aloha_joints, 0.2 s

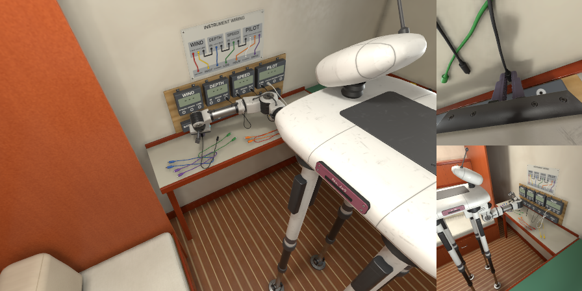R joints 12 94 -96 89 64 -87 97, 824 265 842, 48 -16 -86, 31 95 0, 11. Torso joints 567. Base. Camera -189 524 1705, 69 -24 -68, -42 -90 -11
[0.206, 1.643, -1.675, 1.545, 1.122, -1.527, 1.689, 0.10, 0.567, 0.000, 0.000, 0.000]

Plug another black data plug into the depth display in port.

[0.243, 1.706, -1.618, 1.654, 1.158, -1.585, 1.702, 0.00, 0.568, 0.000, 0.000, 0.000]
